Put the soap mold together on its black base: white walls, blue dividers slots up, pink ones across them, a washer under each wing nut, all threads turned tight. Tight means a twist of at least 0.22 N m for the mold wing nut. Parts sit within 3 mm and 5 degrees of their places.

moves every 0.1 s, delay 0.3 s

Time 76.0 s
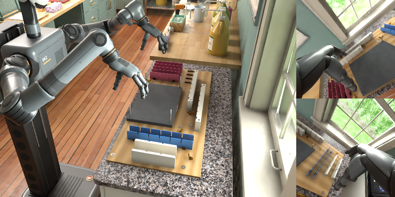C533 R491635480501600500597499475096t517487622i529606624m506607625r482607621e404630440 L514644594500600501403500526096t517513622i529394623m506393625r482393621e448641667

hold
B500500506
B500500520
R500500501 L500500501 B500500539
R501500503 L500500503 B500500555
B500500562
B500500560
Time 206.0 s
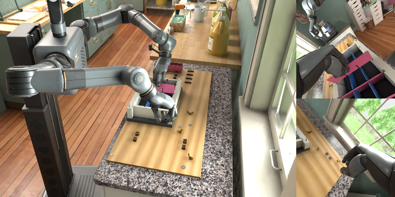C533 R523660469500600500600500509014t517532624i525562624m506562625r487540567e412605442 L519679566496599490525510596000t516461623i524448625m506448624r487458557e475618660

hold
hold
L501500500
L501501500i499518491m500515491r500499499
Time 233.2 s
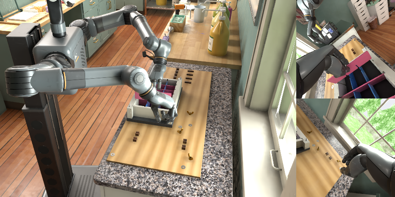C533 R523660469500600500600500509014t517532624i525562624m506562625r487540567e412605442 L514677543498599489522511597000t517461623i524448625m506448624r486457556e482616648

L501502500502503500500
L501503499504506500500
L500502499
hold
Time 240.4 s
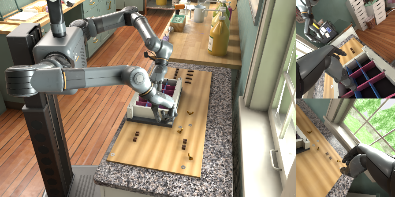C533 R523660469500600500600500509014t517532624i525562624m506562625r487540567e412605442 L516678542497600492521508597066t517510623i529399625m506456575r487460567e483617645

L541499481502467500500i499511485e499472462
L542499481502466500500t500500496i499510490e497472454
L543499481502466500500t500494491i499511496e495477448
L543500481502467500500t500489484i499509499e494487445
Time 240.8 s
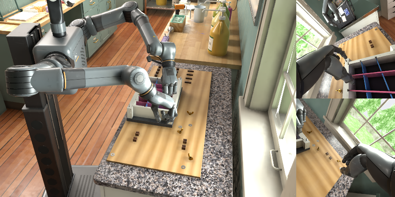C533 R523660469500600500600500509014t517532624i525562624m506562625r487540567e412605442 L532678536499600495478505597044t517496626i527416619m506456575r487460567e484607635

L541503482502468499500t500490486e494498445
L533518486501474499500t500491492e497511452
L523536490500482499500t500490497e501523463
L512549495500490499500t500499499i500503499m500500499e506533481
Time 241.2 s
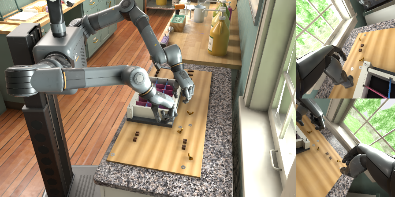C533 R523660469500600500600500509014t517532624i525562624m506562625r487540567e412605442 L550678528499600498435501576030t517489616i526430609m506456575r487460567e483600614

L504553499t500495498i499508497m500500497r500500498e510539496
L500544501t500498500i500499500m500501500r500501500e509535503
L499531500i500497501m500500501r500500501e506528505
L500515500t500498501r500500501e503515502
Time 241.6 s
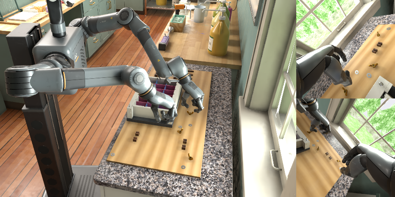C533 R523660469500600500600500509014t517532624i525562624m506562625r487540567e412605442 L560691523500600499416501555018t517479608i526432609m506456575r487460567e484609599

hold
L500500500500500500500
hold
hold
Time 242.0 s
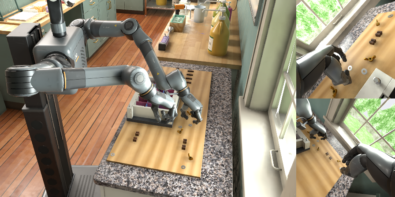C533 R523660469500600500600500509014t517532624i525562624m506562625r487540567e412605442 L560705524500600499416501554016t517477608i526432609m506456575r487460567e486620601

hold
hold
hold
hold
hold
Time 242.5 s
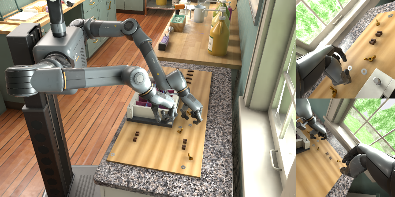C533 R523660469500600500600500509014t517532624i525562624m506562625r487540567e412605442 L560705523500600499416501554015t517475608i526432609m506456575r487460567e486620600

hold
L500501500
L501503500
L501505500501500500500
L501505500
L502505501
L502505501
L501505500501500500500
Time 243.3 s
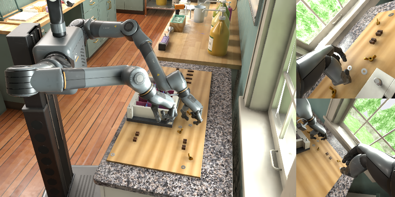C533 R523660469500600500600500509014t517532624i525562624m506562625r487540567e412605442 L561706524500600499416501554015t517475608i526432609m506456575r487460567e486622600

L500505500
L500504500
L500504500
L500504500
